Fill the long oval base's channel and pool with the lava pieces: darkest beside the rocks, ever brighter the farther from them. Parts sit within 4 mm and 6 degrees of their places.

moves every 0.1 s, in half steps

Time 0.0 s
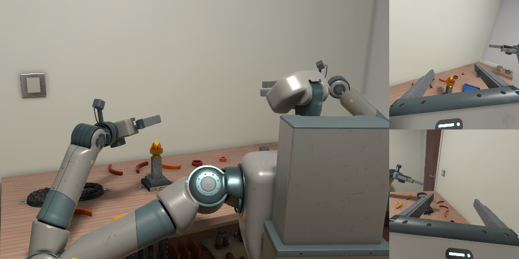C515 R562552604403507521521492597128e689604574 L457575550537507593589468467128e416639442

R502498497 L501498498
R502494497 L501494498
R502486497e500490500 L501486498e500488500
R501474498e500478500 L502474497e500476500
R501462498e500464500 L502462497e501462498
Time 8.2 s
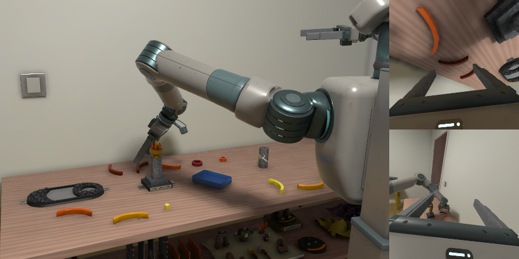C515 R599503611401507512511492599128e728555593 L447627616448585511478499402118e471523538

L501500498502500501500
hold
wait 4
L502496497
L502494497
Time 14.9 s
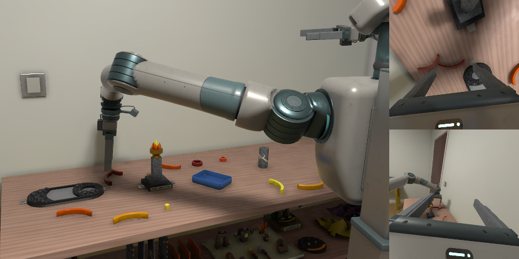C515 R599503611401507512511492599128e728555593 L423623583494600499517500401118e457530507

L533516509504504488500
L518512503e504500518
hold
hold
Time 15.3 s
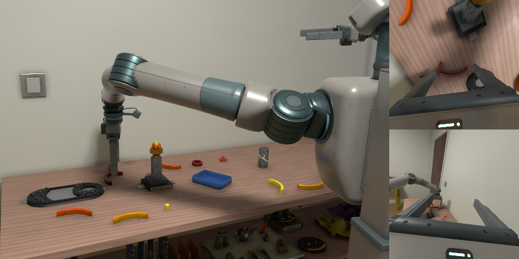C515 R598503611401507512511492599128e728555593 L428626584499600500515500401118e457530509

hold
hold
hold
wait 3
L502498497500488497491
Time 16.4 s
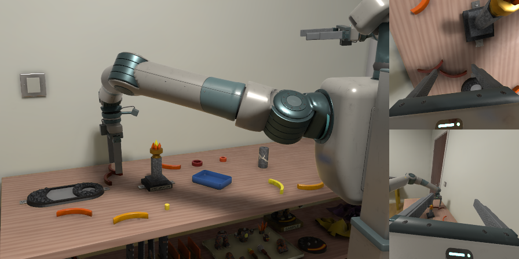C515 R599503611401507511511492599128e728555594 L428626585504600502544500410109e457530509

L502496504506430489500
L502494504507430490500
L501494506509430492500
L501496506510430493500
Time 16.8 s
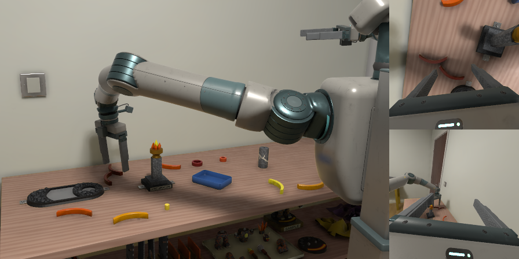C515 R599503611401507511511492599128e728555594 L428626586508599509578500437109e456530507

L498496506510430493500
L496494505511430496500e493502472
L495494504511430496500
L492496501512430497500
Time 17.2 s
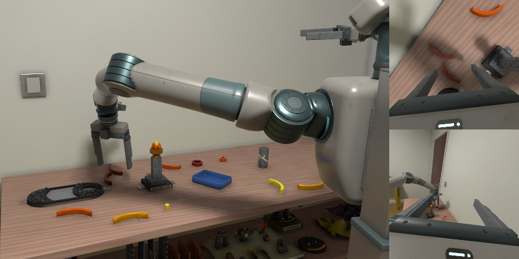C515 R599503611401507511511492599128e728555593 L427626587505598519597500476109e455530501

L491496498513430499500
L491496498513430499500
L492494497512430501500
L492494497513428502500
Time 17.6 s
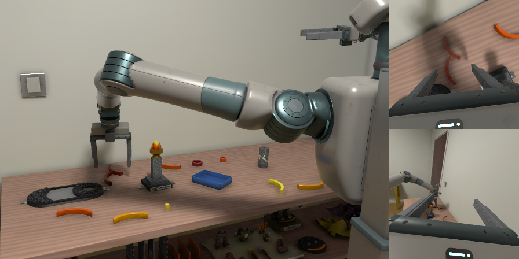C515 R599503611401507511511492599128e728555593 L425626587495596526598500520109e454528495

L494494495512428504500
L494494495511430506500e511462508
L495496494511430506500e517454525
L495496494510430507500e524446542
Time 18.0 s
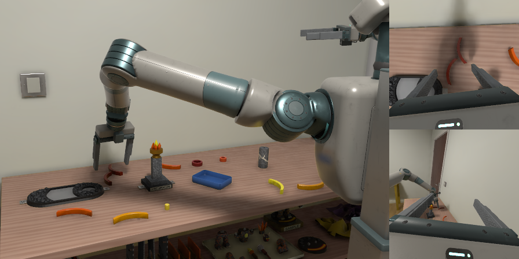C515 R599503611401507512511492599128e728555593 L423626586480594527580500559109e456522495

L493496492510428507500e531440560
L495494494508428509500e535444570
L496494492507428510500e538452577
L496496492506428512500
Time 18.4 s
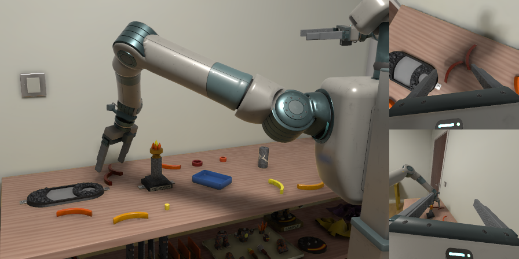C515 R599503611401507512511492599128e728555593 L422625585464591519547500588109e462511506

L496496492504428511500
L496496492503428512500
L499496492502430511500
L500500493501436513500
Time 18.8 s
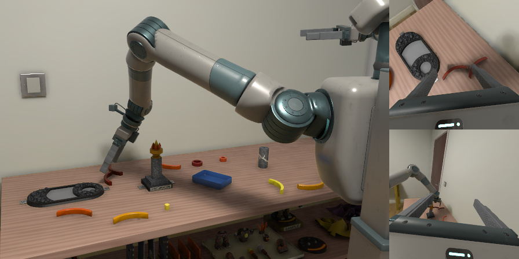C515 R598503611401507512511492599128e728555594 L421625584453588502505500600109e469507520

L502502494500446510500
L502510494500460507500
L502516494499472504500
R502498497 L501516496500484503500
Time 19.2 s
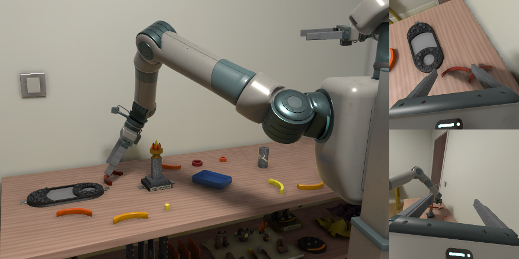C515 R599503611401507512511492599128e728555594 L421627584450586491482500598109e473510531

L501510498500492503500
hold
hold
L501498498500500500500
hold
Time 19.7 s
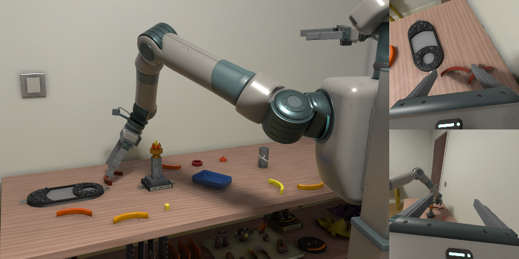C515 R599503611401507512511492599128e728555593 L421629584449585489479500598109e474511533

hold
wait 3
L502498497
L502504497
L501508498
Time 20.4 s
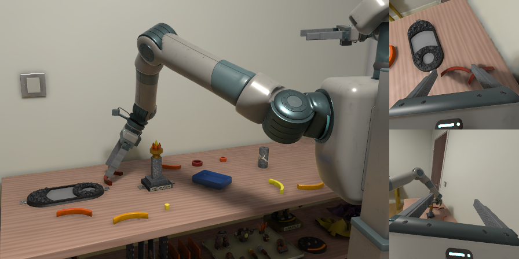C515 R599503611401507512511492599128e728555594 L421629584449586489479500598109e474511533

L501510498
L501510498
L501510498
L503510500
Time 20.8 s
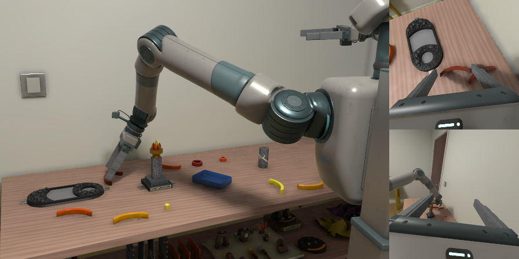C515 R599503611401507512511492599128e728555593 L421632584449586489479500598109e473513534

L503510500
L501510498
L502510497
L502506497
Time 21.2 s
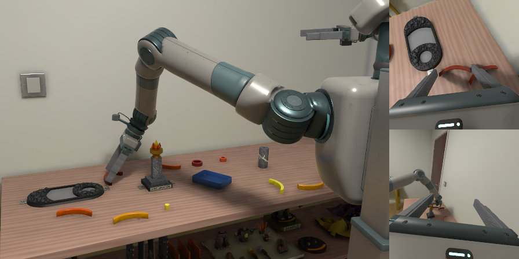C515 R599503611401507512511492599128e728555593 L421634584449585489479500598109e473514535

L504504498
L503500500
hold
hold
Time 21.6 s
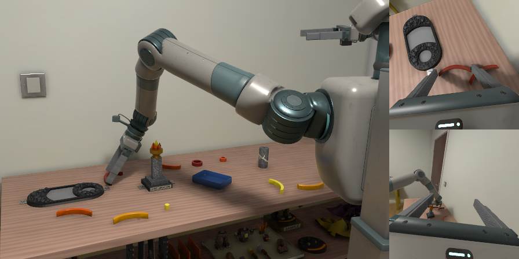C515 R599503611401507511511492599128e728555593 L421635584449586489479500598109e474515536

L501496498500500500489
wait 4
L502498497500500500493
hold
hold
hold
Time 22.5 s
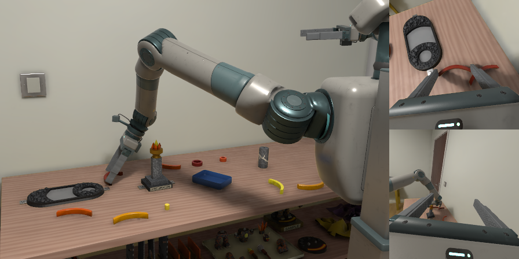C515 R599503611401507511511492599128e728555594 L421635584449586489479500598103e473515535

L501478498
L498460496
L486448482500498500500
L470452460500494500500
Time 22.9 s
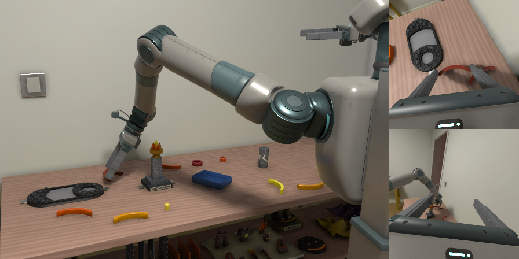C515 R599503611401507511511492599128e728555593 L420630583450586489478500598103e473512533

L443462436500490500500
L424472417500486500500
L412482403499482502500
L410488399499482502500
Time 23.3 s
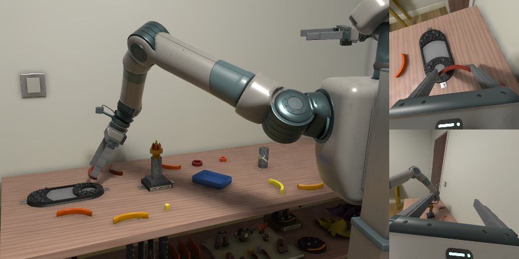C515 R599503611401507511511492599128e728555593 L408625570451586485471500596103e468511521

L412494400499482502500
L414496402502484501500
L422500410500486503500
L432502420499488502500
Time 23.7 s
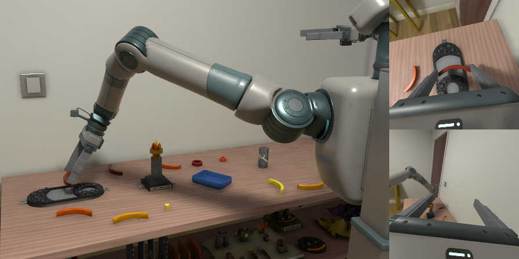C515 R599503611401507511511492599128e728555593 L392625553453586480461500592103e462515509

L449510440499490502500
L465516460499492502500
L482516477
L493510490
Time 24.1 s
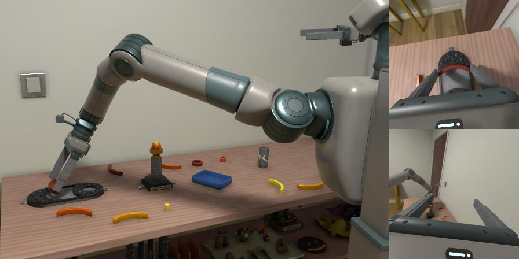C515 R598503611401507512511492599128e728555593 L384628544454586477457500590103e459519506

hold
hold
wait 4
L502496497
L501498496
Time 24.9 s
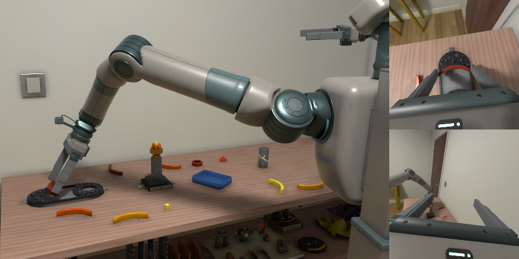C515 R599503611401507512511492599128e728555593 L384629544453585477457500590103e459520506

L499500494
L501502496
L501506498
L501508498
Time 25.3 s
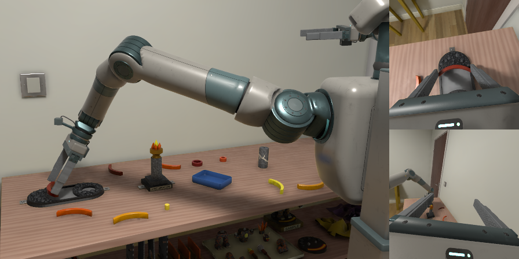C515 R599503611401507512511492599128e728555593 L383629544453585477457500590103e459520506

L501510498
L502510497
L502508497
L501508496
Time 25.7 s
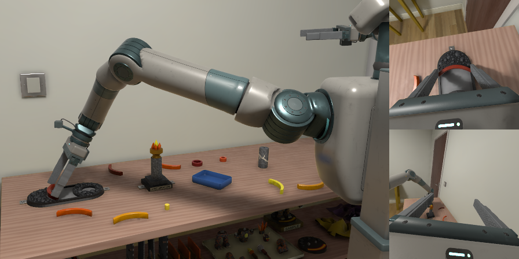C515 R599503611401507512511492599128e728555593 L383632544453585477457500590103e459522507

L500508497
hold
L501502498
hold
hold
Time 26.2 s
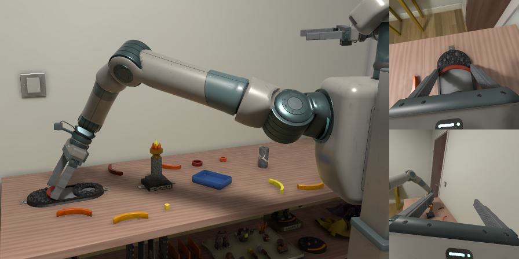C515 R599503611401507511511492599128e728555593 L383633543453585477456500590103e458523508

L504498498501500498500
hold
hold
hold
L501498498500500500510
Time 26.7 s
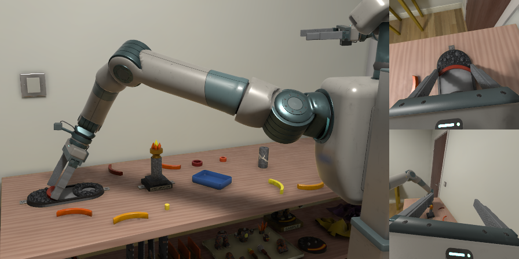C515 R599503611401507512511492599128e728555593 L383633543454586478457500590103e458523507

L501498498500500500509
hold
hold
L504488498
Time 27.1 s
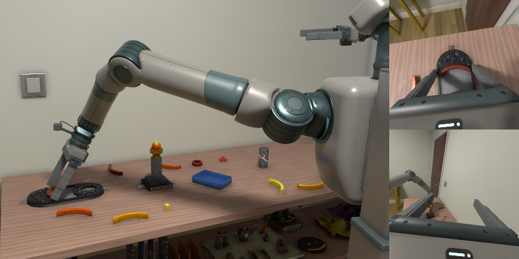C515 R598503611401507511511492599128e728555593 L383634543454586477457500590112e458523507

L504474498
L504464495502506497500
L508458489506514489500
L514464481508530479500e488484422
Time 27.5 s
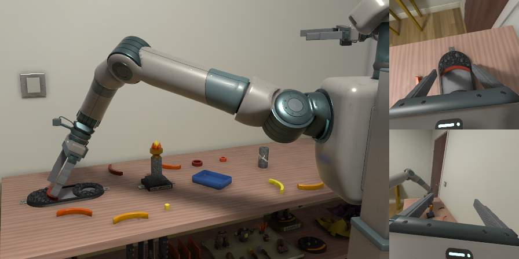C515 R599503611401507511511492599128e728555593 L383630543454586479458500591112e458520503

L521474475510544466500e489488410
L524484471510554460506e488504409
L525492469508558459500e484530411
L531498471504560461500
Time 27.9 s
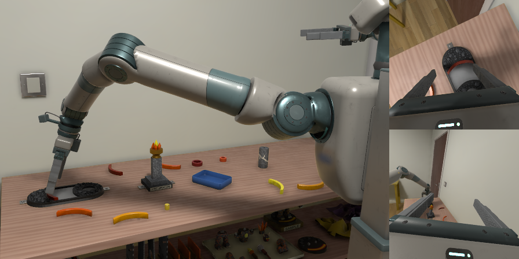C515 R599503611401507511511492599128e728555593 L387625538472596497489500599118e456519485

L540502470500562463500
L544502468497562468500
L545500466493562475500
L542498464495560484500
